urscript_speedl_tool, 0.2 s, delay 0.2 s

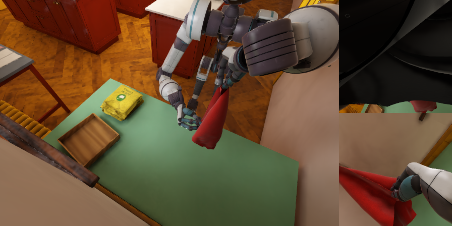R 173 699 430, 82 -18 -54, -55 -1 -83, 0, tips 21 49 154, 31 61 155, 5 59 154. L 204 387 408, -1 100 9, 5 9 -99, 0, tips 19 -47 154, 31 -60 154, 6 -61 155. Base. Camera 974, 2 82 58, 100 -2 0

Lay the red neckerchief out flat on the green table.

speedl(in_tool([0.030, 0.008, -0.058, 0.00, -0.22, -0.01]), a=5) # right
rq_move(255) # right
set_thumb([0.000, 0.000, 0.000]) # right
set_index([0.000, 0.000, 0.000]) # right
set_middle([0.000, 0.000, 0.000]) # right
speedl(in_tool([0.002, 0.001, 0.002, 0.00, 0.00, -0.02]), a=5) # left
rq_move(254) # left
set_thumb([0.000, 0.000, 0.000]) # left
set_index([0.000, 0.000, 0.000]) # left
set_middle([0.000, 0.000, 0.000]) # left
set_base([0.000, 0.000, 0.00])
